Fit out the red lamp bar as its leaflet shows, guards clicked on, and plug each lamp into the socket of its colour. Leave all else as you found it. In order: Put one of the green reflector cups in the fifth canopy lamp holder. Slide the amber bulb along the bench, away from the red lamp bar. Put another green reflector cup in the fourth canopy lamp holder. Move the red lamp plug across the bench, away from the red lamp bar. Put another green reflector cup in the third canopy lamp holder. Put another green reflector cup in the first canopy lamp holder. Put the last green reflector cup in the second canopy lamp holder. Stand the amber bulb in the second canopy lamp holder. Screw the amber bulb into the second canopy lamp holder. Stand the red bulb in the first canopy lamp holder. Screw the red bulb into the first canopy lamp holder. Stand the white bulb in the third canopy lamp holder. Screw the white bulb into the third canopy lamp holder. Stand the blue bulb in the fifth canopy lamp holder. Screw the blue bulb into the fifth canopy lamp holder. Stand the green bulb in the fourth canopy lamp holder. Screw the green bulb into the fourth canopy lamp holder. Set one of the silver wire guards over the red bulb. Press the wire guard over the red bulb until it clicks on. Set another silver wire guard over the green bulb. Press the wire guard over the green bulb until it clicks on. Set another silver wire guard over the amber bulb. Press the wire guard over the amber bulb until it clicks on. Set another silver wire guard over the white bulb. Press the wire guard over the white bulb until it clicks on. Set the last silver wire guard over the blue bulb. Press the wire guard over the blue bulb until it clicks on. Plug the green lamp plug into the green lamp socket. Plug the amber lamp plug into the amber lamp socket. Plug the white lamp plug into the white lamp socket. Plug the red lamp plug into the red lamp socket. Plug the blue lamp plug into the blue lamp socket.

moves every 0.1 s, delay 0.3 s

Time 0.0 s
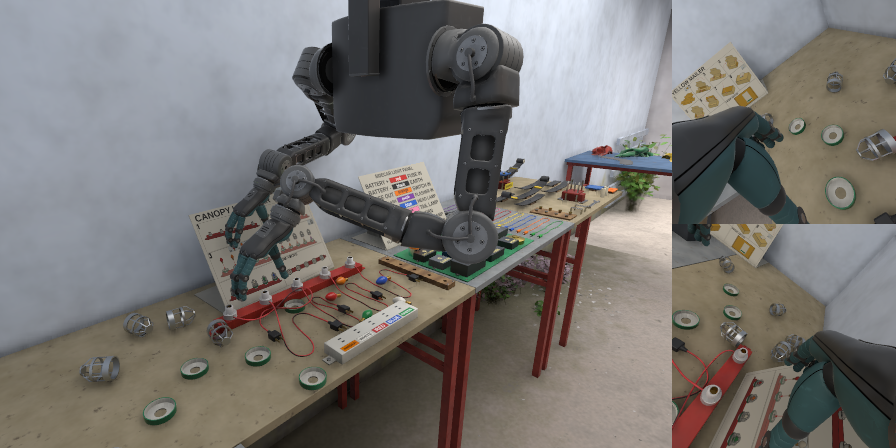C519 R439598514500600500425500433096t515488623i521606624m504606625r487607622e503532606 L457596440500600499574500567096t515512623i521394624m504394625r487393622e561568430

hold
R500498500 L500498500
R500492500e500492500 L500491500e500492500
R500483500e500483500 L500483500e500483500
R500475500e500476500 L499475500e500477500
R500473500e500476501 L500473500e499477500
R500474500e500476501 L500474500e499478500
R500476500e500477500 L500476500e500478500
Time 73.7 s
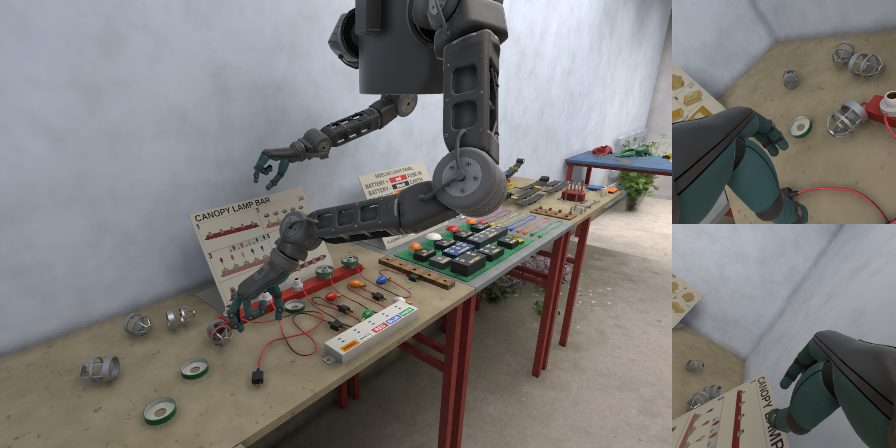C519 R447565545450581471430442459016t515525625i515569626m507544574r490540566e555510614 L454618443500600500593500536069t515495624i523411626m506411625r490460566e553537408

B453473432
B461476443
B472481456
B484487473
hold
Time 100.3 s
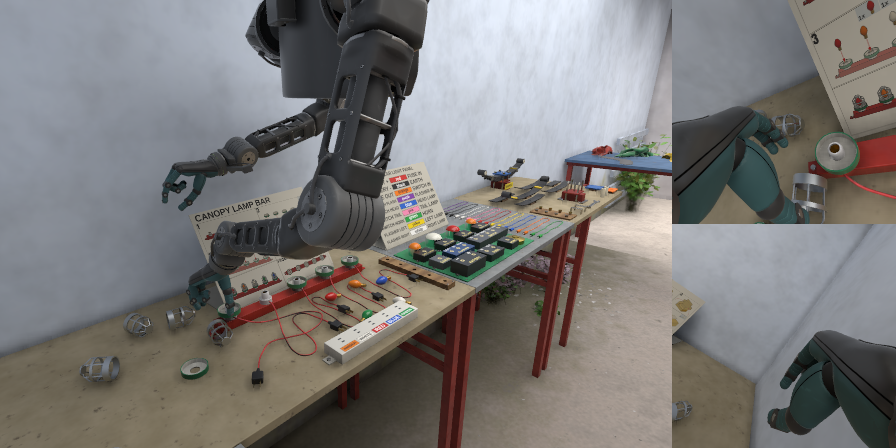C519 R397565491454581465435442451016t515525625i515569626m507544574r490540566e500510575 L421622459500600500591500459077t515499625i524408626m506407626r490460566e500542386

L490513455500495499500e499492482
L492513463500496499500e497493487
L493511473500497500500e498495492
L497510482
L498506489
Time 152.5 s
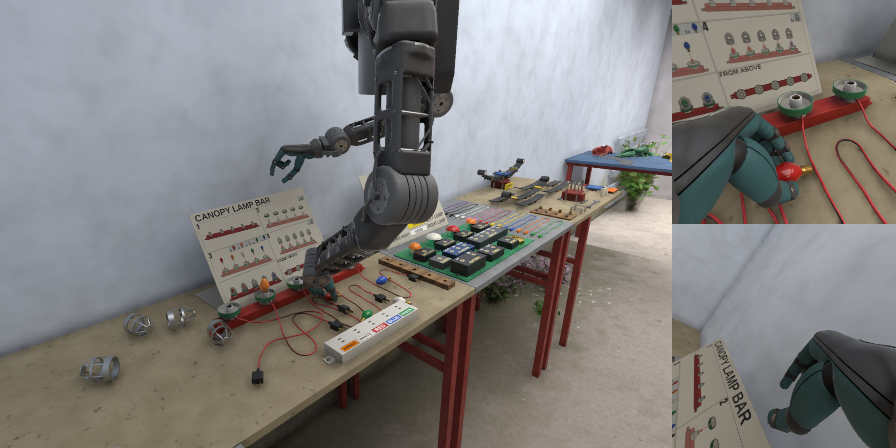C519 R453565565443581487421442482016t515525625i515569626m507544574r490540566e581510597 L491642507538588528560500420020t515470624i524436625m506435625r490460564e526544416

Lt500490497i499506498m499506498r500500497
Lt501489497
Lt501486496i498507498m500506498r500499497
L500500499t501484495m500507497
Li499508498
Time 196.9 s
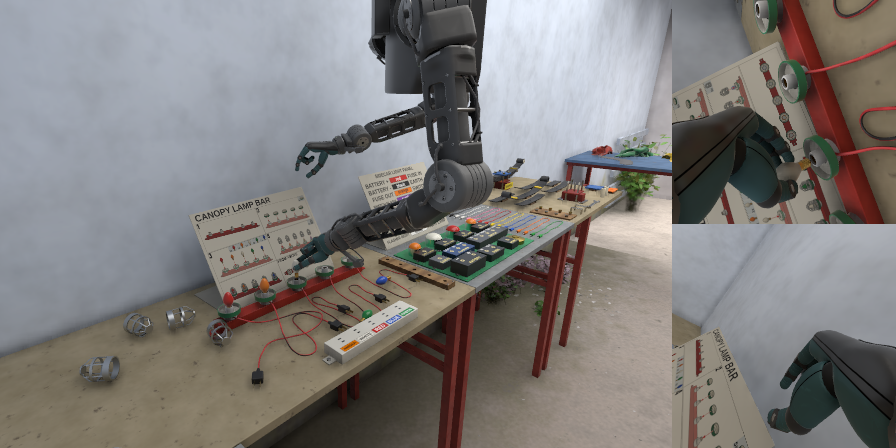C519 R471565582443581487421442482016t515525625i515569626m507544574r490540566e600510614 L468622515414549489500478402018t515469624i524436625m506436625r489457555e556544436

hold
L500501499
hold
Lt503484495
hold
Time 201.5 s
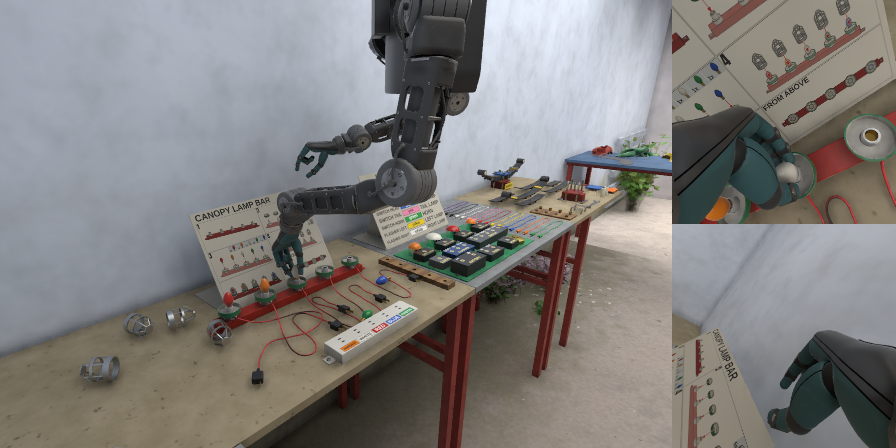C519 R471565582443581487421442482016t515525625i515569626m507544574r490540566e600510614 L466626515525594477569466436020t515472624i524438626m506437626r490460566e535546453

L503500501500549500500t501488497
L504500500500552500500t501488497i499507498m499508497r500500497
L504500500500553499500r500500497
L504500499500554499500
L504500498500554499500r500500497
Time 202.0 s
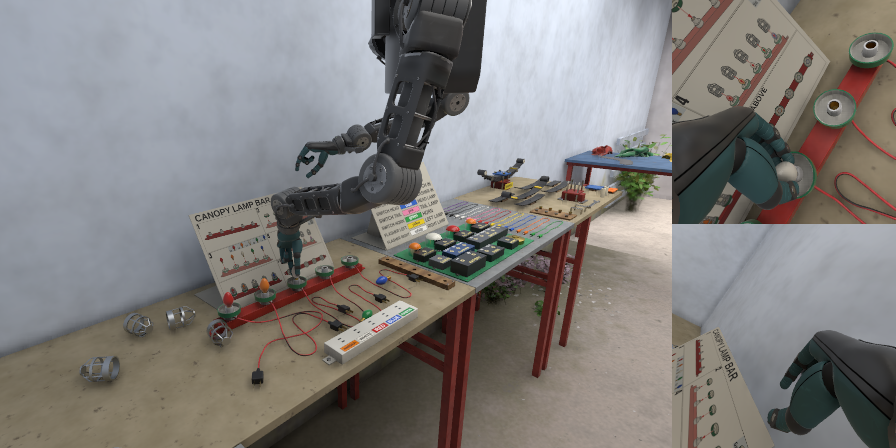C519 R471565581443581487421442482016t515525625i515569626m507544574r490540566e600510614 L466626516506594466519465408018t516471624i523438625m507438625r490460563e526544448

L504500497501554499500
L504500497500554499500t501487496r500499497
L504500496500554500500t501485496i499508498m500508497
L503500496500553500500t501483495m500509497
L503500495500553499500t502481494i499508497r500499499
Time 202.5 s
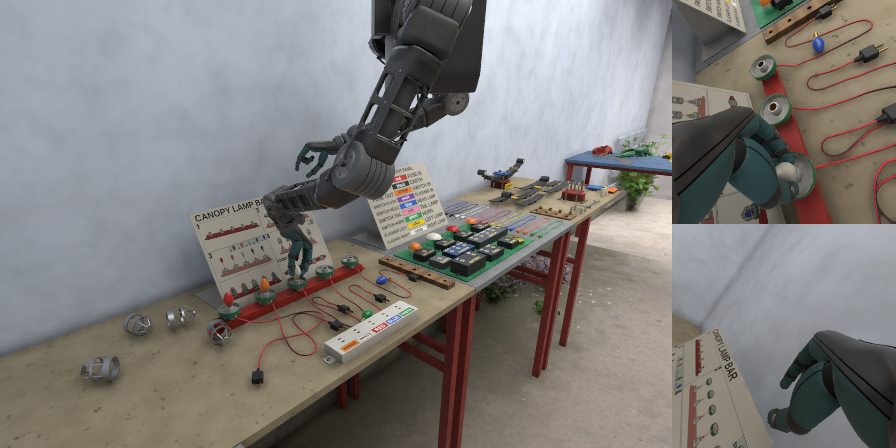C519 R471565582443581487421442482016t515525625i515569626m507544574r490540566e600510614 L467626516477594474438466430018t515471624i523438625m505438625r490460559e512539448

L502500495500554499500
L501500495500554499500
L501500495500554500500t502481494r499499499
L501500495500552500500
L501500495499548500500
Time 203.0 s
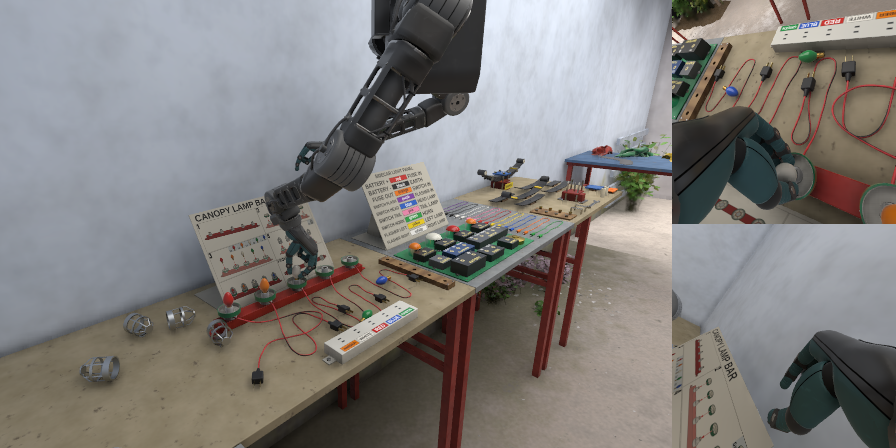C519 R471565582443581487421442482016t515525625i515569626m507544574r490540566e600510614 L467626515466594503406466508017t515471624i523439625m505439625r490458557e503534451

L501500496499537500500
L501500497500525500500
L501500497500513500500
hold
hold
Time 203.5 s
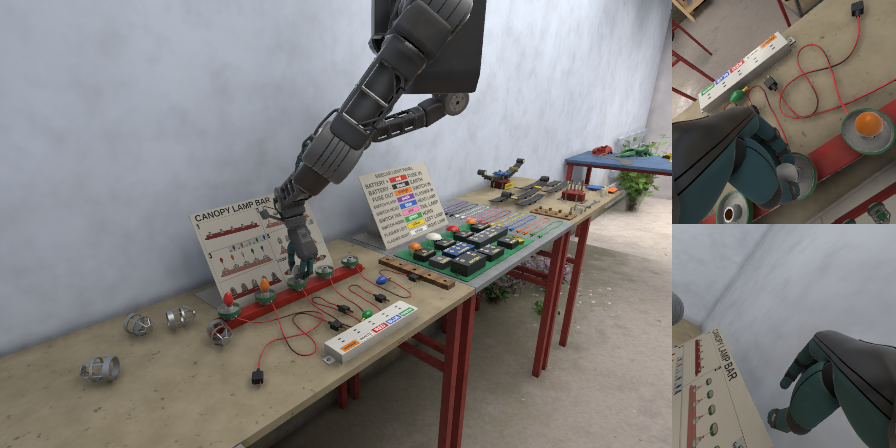C519 R471565582443581487421442482016t515525625i515569626m507544574r490540566e600510614 L466626515478594526439466571017t516472624i523440625m505440625r489457556e497530452

L502500497500498500500t500485496i499505499m500505498
L503500498500494500500t500495499i500502500m500502499
L503500498499483500500t500501500i500499500m500499500
L503500499499470500500t500503500i500497500m500497500
L503500501500458501500t501503500i500494500m500494500
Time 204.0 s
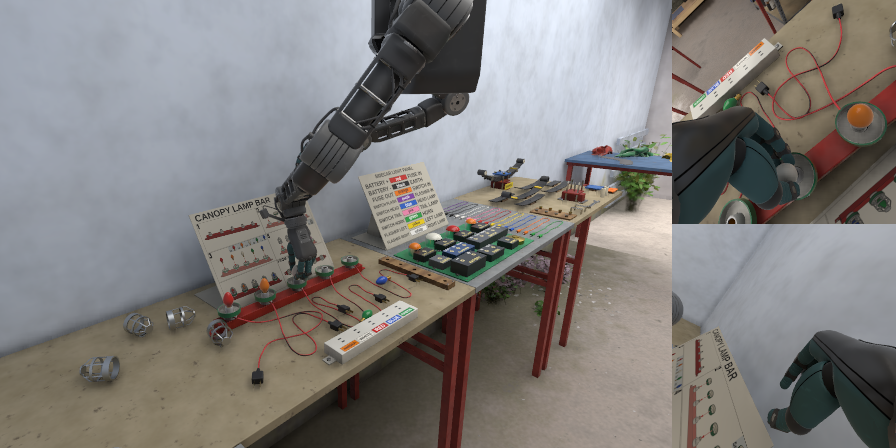C519 R471565582443581487421442482016t515525625i515569626m507544574r490540566e600510614 L466626515479594528444466575018t516472624i523439625m505440625r489457556e496530452

L501500502500450501500t501505499i500491500m500489500r500502504
L501500503500446501500i500492500r501503506
L500499504500446500500t500502499m501494500r501502508
L500499504500446500500t500499500
L499499504500446500500r500500504
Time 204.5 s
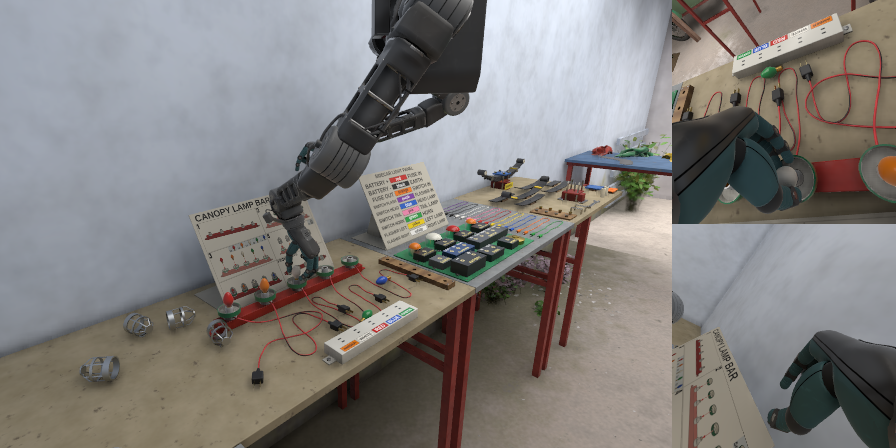C519 R471565581443581487421442482016t515525625i515569626m507544574r490540566e600510614 L467626515467594510410466528032t515479624i524433625m505431625r489458558e500533452

L499500504500446501500
L498500504500447501500i500499500
L497500503500447500500r500500501
L497500502500447500500
L497500502500446500500
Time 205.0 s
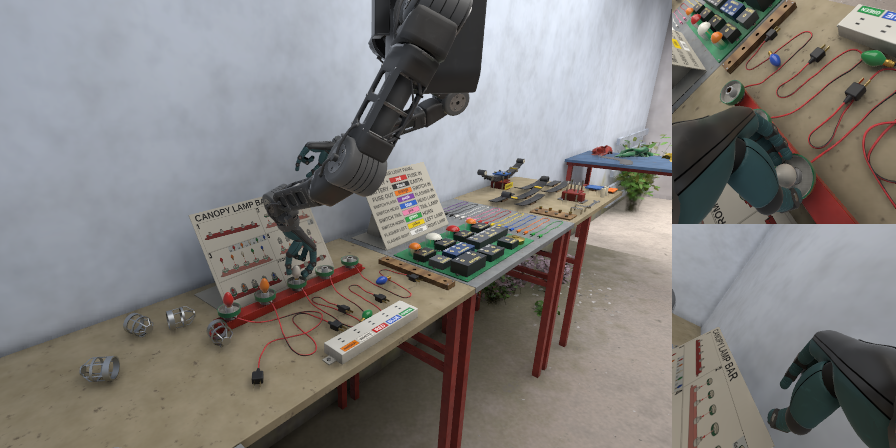C519 R471565581443581487421442482016t515525625i515569626m507544574r490540566e600510614 L467625515472594480424466444036t516479624i524429625m506428625r490460565e508537449

L497500501500446500500
L497499501500446500500
L497499500499447501500
L497500500499449501500
L497500500500452501500
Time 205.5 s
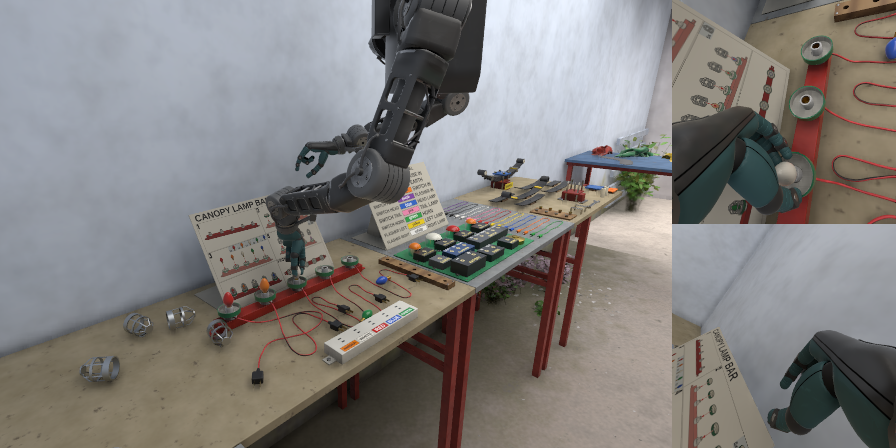C519 R471565582443581487421442482016t515525625i515569626m507544574r490540566e600510614 L466626515500594466499466406036t516479624i524428625m506428625r490460566e519542447

L498500499500463500500
L499499499500475500500
L499499500500487500500
L500500500
hold
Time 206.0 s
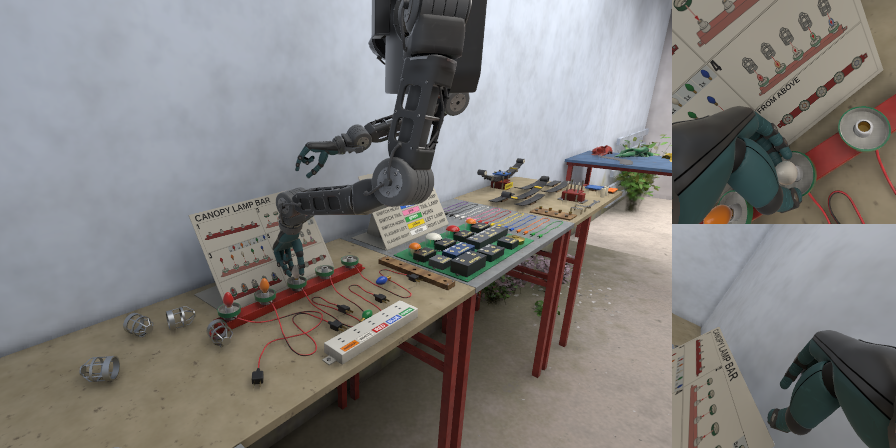C519 R471565581443581487421442482016t515525625i515569626m507544574r490540566e600510614 L466626515524594475565465433036t516479624i524428625m506428625r490460566e533546451

hold
hold
Lt499496500i500504500m500505500
hold
Lt500496500m500505500
Lt500497500i500504500m500505500
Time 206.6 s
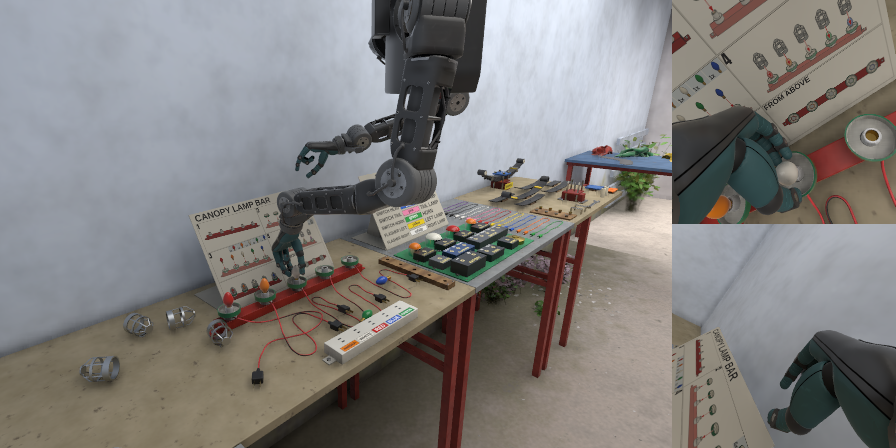C519 R471565581443581487421442482016t515525625i515569626m507544574r490540566e600510614 L466625515526594477570466438036t516479624i524428625m506428625r490460566e534546452

Lt500497500m500505500
Lt500497500i500504500m500505500
Lt500497500i500504500m500505500
Lt500496500m500500499
Li500501500m500503499
